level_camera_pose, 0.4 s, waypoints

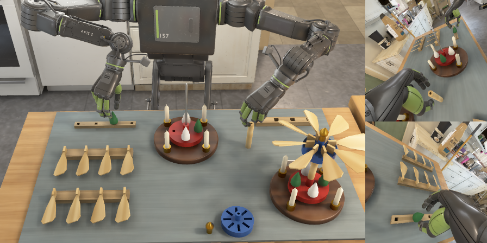R -229 929 1111, -1 100 1, -48 0 -88, 32, tips 15 23 124, 24 70 126, 6 70 126, -10 40 66, -21 39 60. L 218 878 1012, -5 100 8, 85 0 52, 33, tips 15 -23 124, 23 -71 125, 6 -71 125, -10 -40 66, -21 -39 60. Base. Camera 1008, 0 66 75, 100 0 0
R443732528499600501452500412032t500500500i500500500m500500500r500500500l500500500 L554719503495600508585500552033t500500500i500500500m500500500r500500500l500500500 B500500500

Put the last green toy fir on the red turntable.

R442733528499600501452500412032t500499500r500501499l501500500 L554719503495600508585500553033
